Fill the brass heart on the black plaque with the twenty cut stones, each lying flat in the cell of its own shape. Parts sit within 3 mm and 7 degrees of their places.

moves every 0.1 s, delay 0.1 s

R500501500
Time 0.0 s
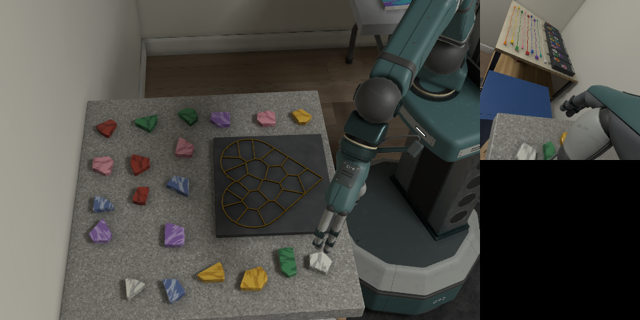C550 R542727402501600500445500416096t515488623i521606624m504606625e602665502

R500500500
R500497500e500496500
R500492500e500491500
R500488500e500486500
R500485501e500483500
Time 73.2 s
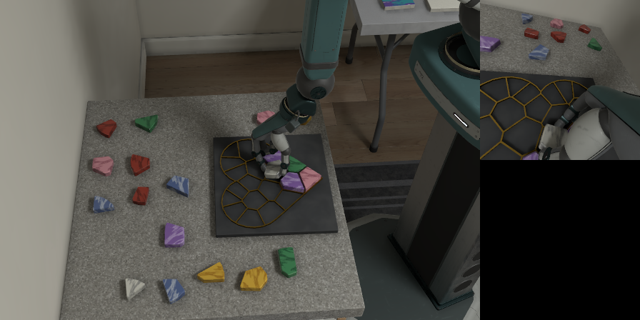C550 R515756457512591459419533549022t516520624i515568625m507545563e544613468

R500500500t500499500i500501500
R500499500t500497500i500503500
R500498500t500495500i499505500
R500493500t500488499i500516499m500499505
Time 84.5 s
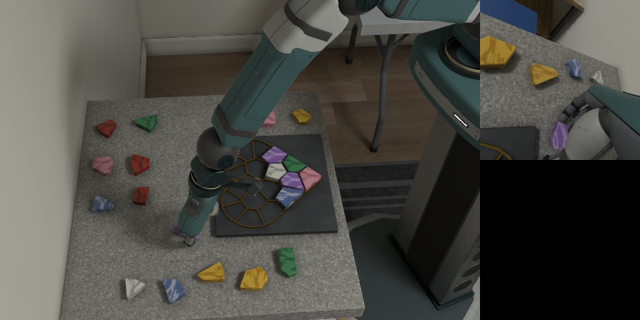C550 R479758421509591539441537428039t515510624i515584625m506544574e539631444

R500491501500500500500
R499487500499501500500
R497487501497510501500
R495490502493520501500
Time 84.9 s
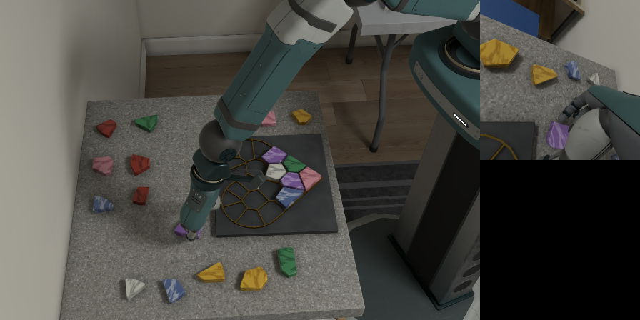C550 R479753421509592539440536429039t515510624i515584625m506544574e540627445

R493495504489529502500
R492498505486535502500
R492501506483538503500
R493501506482537504500
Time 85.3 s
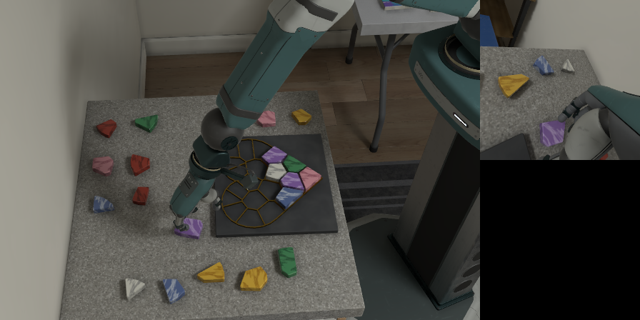C550 R477751422519597516414524456039t515510624i515584625m506544574e541624448

R494501506480536506500
R495502506478534507500
R497509506476533509500
R498515507475530511500
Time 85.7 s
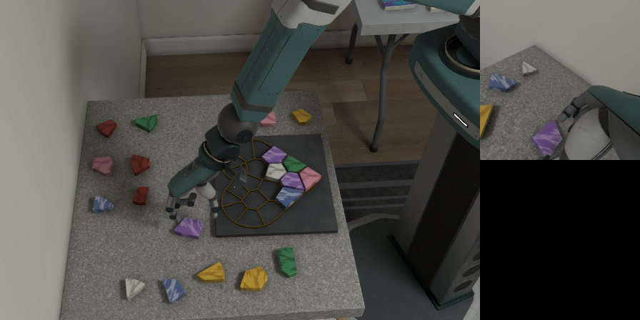C550 R474751423509597479400509500039t515510624i515584625m506544574e541623451

R499515506477524511500
R499510504481518510500
R500506502488510506500
hold
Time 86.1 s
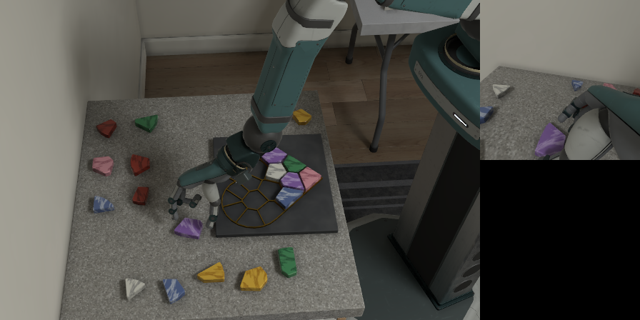C550 R473756424484586451405500530039t515510624i515584625m506544574e537629452

hold
hold
R497506500503498499500t500504500i500494500
R495512499505496499500
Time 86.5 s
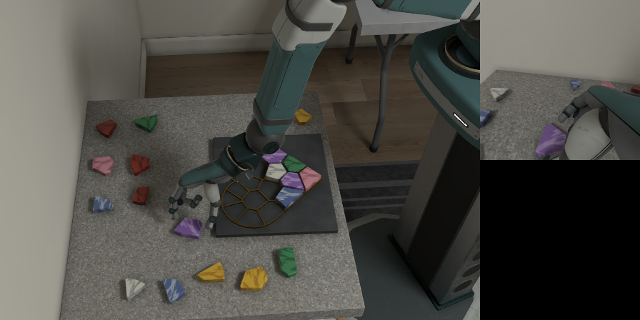C550 R472756424483585450405500531039t515510624i515584625m506544574e536630452

R496514499504497499500t500504500
R499512500t500504500i500495500
Ri500495500
R500503501t500504500
